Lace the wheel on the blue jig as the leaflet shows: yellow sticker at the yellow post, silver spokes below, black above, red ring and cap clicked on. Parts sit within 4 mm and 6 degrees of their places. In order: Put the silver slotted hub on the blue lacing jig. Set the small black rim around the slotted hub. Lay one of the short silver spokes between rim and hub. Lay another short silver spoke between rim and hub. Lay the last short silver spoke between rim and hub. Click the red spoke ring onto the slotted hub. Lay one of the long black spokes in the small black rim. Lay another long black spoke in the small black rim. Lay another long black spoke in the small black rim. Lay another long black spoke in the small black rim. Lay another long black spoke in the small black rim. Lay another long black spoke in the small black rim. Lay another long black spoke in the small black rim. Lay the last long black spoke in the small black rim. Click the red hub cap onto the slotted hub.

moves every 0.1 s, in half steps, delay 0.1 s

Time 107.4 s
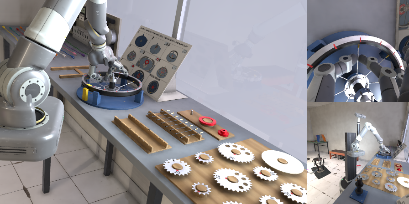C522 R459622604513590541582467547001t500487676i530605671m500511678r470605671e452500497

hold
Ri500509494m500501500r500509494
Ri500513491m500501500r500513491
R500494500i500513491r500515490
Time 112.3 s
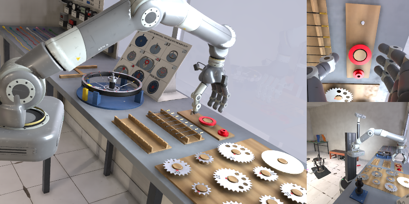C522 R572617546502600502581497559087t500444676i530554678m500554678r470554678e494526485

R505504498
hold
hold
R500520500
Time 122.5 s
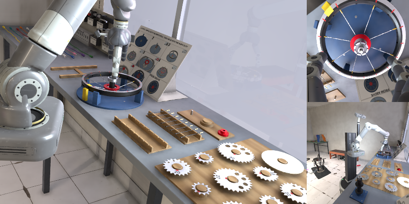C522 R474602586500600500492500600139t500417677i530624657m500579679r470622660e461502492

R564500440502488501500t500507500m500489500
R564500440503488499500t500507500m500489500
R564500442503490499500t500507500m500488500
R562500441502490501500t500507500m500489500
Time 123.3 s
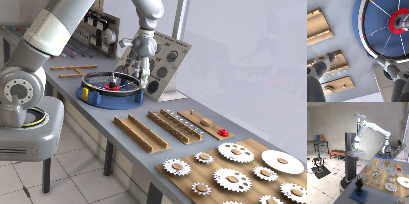C522 R502602560499600504475496597095t500434676i530624657m500552678r470621660e464498474

R564504442502490501500t500509500m500488500
R564506442502490501500t500510500m500488500
R564508442500488500500t500509500m500488500
R564510442500488500500t500510500m500488500
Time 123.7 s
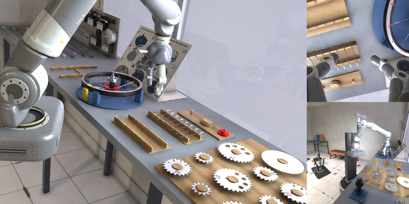C522 R516603547498600506467493594071t500444676i530624657m500538678r470621660e466498467

R564514442502490501500t500511500m500488500
R564516442502490501500t500512500m500487500
R562516441502488501500t500512500m500487500
R562516441502488501500t500513500m500494500
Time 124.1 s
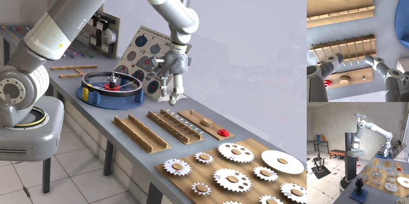C522 R530606535496600507459492591044t500456676i530624657m500524678r470621660e471500461

R561518443502490501500t500513499m500494499
R563518444502490501500t500514499
R563520444500490500500t500513500m500497500
R558522446500490500500t500512500
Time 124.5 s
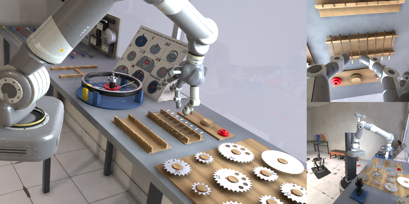C522 R545611520494599509450490586019t500472676i530624657m500515678r470621660e480506454

R551530452502488501500t500502499m500497499
R545536460503488499500t500507497i500497503m500487495r500501499
R525540476502492501500t500502499i500501500m500498499r500504497
R507538494500494500500t500508498i500497503m500492497r500502498
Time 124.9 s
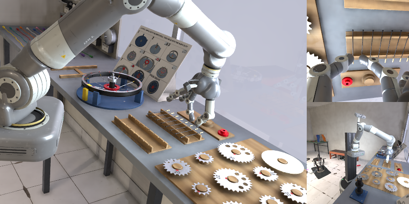C522 R555617511493599509443488582007t500479675i530624657m500510677r470621661e486511451

R499524502t500512496i500493506m500487494r500498502
Rt500513495m500483491r500492506
Rt500496502i500503497m500508503r500503497
Rt500498503m500510504
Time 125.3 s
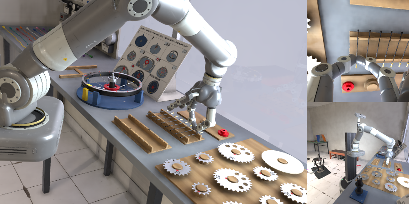C522 R556622511493599509441488580000t500486674i530619662m500504674r470619662e488514450

Rt500499502
Rt500500501
R500502500
R500518500
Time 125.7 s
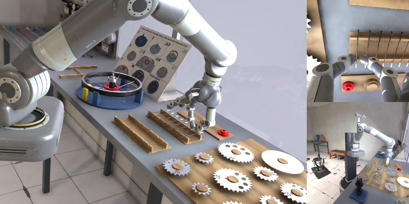C522 R556622510493599509441488580006t500484676i530624657m500513678r470624657e488513450

R497534501502500501500
R497534501
R500524500
R500512500
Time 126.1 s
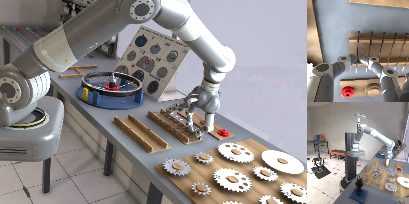C522 R556628511492599510441488580006t500484676i530624657m500514678r470624657e490516450

hold
hold
hold
Rt500505500m500495500
hold
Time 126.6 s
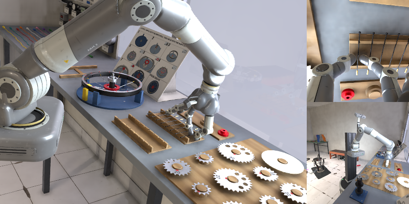C522 R556629511493599510441488580006t500484676i530624657m500514678r470624657e491516450

Rt500505500m500494500
Rt500501500m500499500
Rt500503498i500497503m500495497r500497503
Ri500494505m500494496r500494505
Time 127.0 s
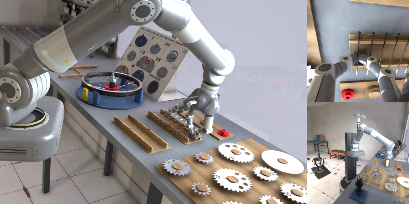C522 R556629511493599510441488580000t500487676i530624657m500510679r470624657e491516450

R500492500t500504498i500493506m500493497r500493506
R500478500t500504499i500492506r500492506
R498454504i500492506r500492506
R493426510499496502500i500492506r500492506
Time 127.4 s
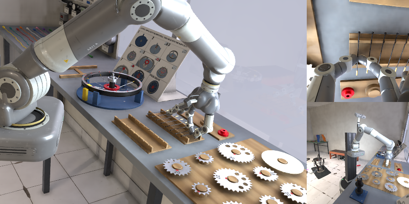C522 R556627511493599510441488580000t500488675i530617663m500509678r470617663e490515450

R473422532498492506500i500492505r500492505
R449442565495490507500e486484529
R431462590495488507500i500496502r500495503
R424470596495488507500
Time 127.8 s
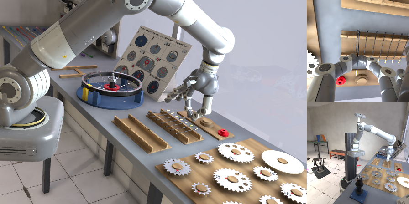C522 R550612518490599508438487577000t500488676i530607670m500509678r470608669e485510453

R423472595497490507500
R423474595497490507500
R423478594497490507500
R423480594497490507500
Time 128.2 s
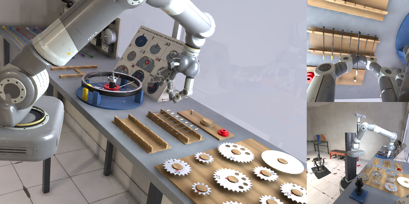C522 R533606539484599504432486572000t500488676i530606670m500509678r470605671e483509464

R428486589495490507500
R429492585496490505500
R429498585498490506500
R431500581498490506500
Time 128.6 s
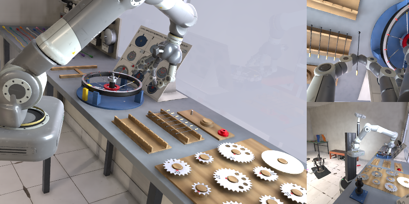C522 R514603562480598499427486566000t500488676i530606670m500509678r470605671e482512480

R432502580498492506500
R431500581498492506500
R431500581496492505500
R431502581497490503500
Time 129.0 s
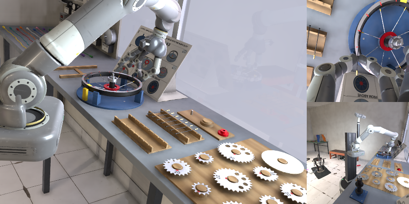C522 R501603577476597495423484562000t500488676i530606670m500509678r470605671e482516491

R431502581498490504500
R431502581498492506500
R448510567491494507500
R470524546482496512500
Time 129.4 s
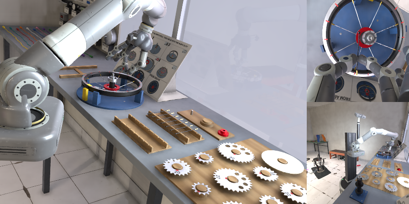C522 R486603596473596490420484557000t500488676i530606670m500509678r470605671e478524508

R488536529476498516500
R493538521479498515500
R496536514487498510500
R500528504494500504500
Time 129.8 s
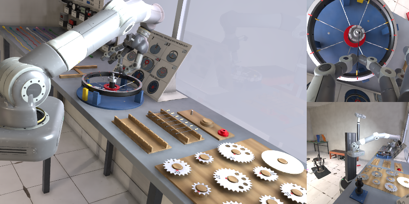C522 R481609603464590475420484558000t500488676i530606670m500509678r470605671e474542527

R504514500
hold
hold
R501500498
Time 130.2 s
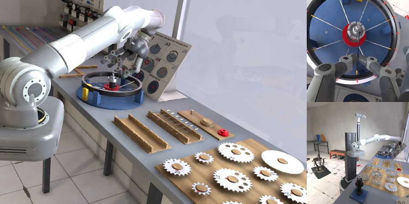C522 R481613604463589473420484558000t500488676i530606670m500509678r470605671e473547530

R501502498503500499500
R502504501505498498500
R504504502509498495500
R503506503511498494500
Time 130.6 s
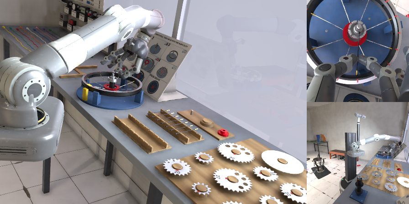C522 R481614604464590475419484557000t500488676i530606670m500509678r470605671e474546529

R504506502512500492500
R501508503515500491500e519468465
R500506500517500492500e523466460
R501504498515500491500
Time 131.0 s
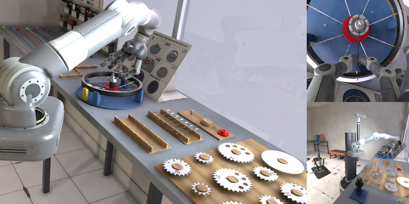C522 R482616605470594483418484555000t500488676i530606670m500509678r470605671e477540523

R499502497514500493500
R496504498513500495500
R499504497510500496500
R501502498
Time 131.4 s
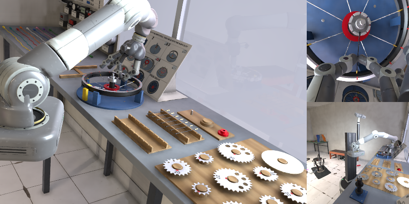C522 R481617605475597492417483553000t500488676i530606670m500509678r470605671e480533515

hold
hold
Ri500499501m500495498
Rt500502499m500498499
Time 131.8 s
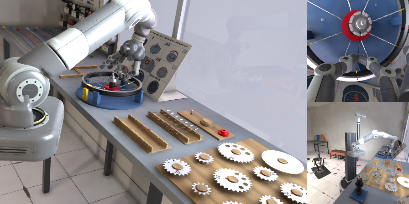C522 R481617605476597494417483553000t500488676i530606670m500509678r470605671e480532514

Rt500499500i500500499m500501500
Rt500498500i500500499m500502500
Rt500496500m500503500
Ri500501500
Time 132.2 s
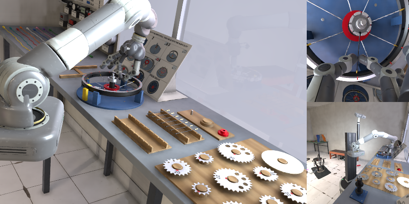C522 R481617605476597494417483553001t500487676i530605670m500511678r470605671e480532514

Rt500498500i500504498m500502500r500504498
Ri500509495r500511493
R500498500i500511492r500514490
R500486500500502500500i500511492r500513490
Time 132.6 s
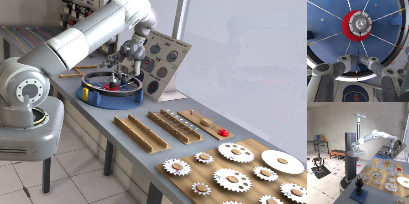C522 R481617605476597494417483553006t500484676i530612667m500513678r470612667e480532514

R501468498i500510493r500509493
R511446485501504498500r500505495
R524432469502508496500i500504497r500503498
R545446439504510495500r500501499
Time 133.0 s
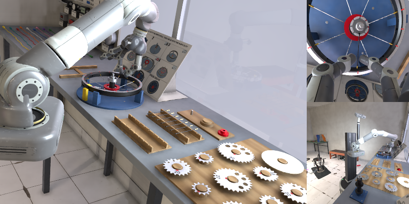C522 R483608603476597495418483555006t500484676i530623658m500513678r470623659e479529512

R566474415504512495500i500501499r500503497
R579492401503512497500
R580498399503510497500
R578500398502510496500e513472419
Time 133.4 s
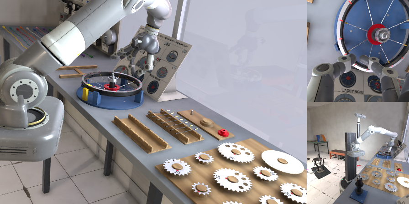C522 R500603582480598501423484562006t500484676i530625657m500513678r470625657e482515490

R580500399502510496500
R582502400502510496500
R577504400502512496500
R577512400500512496500
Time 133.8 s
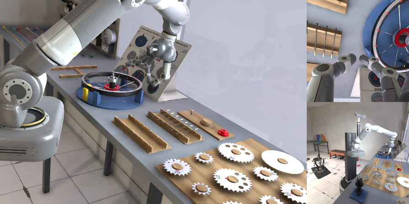C522 R515603562483598504428485567006t500484676i530625657m500513678r470625656e482511477

R578516403500510496500
R578522403502510494500
R576524402502512494500
R576526402502512496500
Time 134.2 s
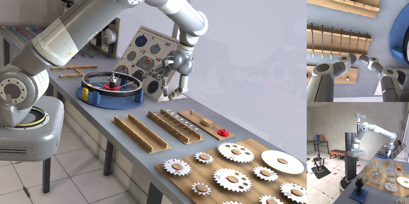C522 R533607540487599507433486573006t500484676i530625657m500513678r470625656e482509464

R575528406502510496500
R569538414501510494500e516514457
R557548427501510494500
R537562455500508496500
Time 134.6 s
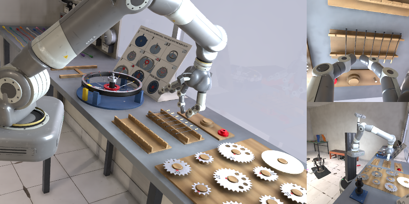C522 R548615520491599509439487578006t500484676i530625657m500513678r470625656e485511454

R513570484502506496500
R500556500
R497534501
R499516502
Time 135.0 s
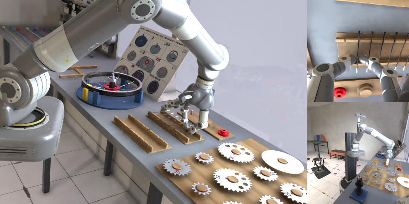C522 R552628516493599510442487580006t500484676i530625657m500513678r470625656e490515451

hold
hold
hold
Rt500505500m500495500
hold
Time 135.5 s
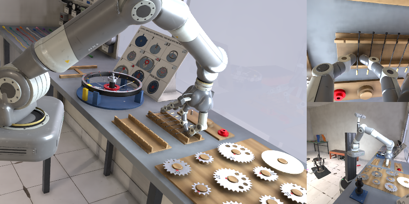C522 R552629517493599510441488580006t500484676i530625657m500513678r470625656e491516451

Rt500505500m500495500
Rt500501499m500498499r500499501
Rt500503498i500496504m500494497r500495505
Ri500493506r500493506
